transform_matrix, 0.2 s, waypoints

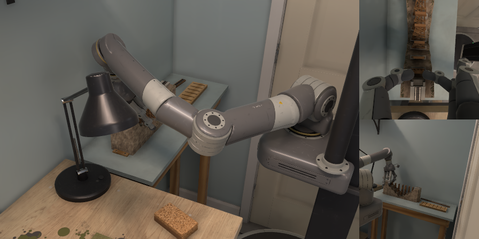R 611 207 986, 0 -32 -95, -99 -10 3, 18, tips 0 -24 158, 30 103 173, 0 18 160, -30 99 175. Base. Camera -121 1131 1686, 43 -74 -52, -86 -51 3
matrix: 0.109 -0.994 0.001 0.611 -0.942 -0.103 -0.318 0.207 0.316 0.034 -0.948 0.986; gripper: 0.018; thumb: 0.000 -0.024 0.158; index: 0.030 0.103 0.173; middle: 0.000 0.018 0.160; ring: -0.030 0.099 0.175
base: 0.000 0.000 0.000

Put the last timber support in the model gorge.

matrix: 0.109 -0.994 0.001 0.611 -0.942 -0.104 -0.318 0.206 0.316 0.034 -0.948 0.983; gripper: 0.003; thumb: 0.000 -0.018 0.155; index: 0.030 0.108 0.170; middle: 0.000 0.009 0.156
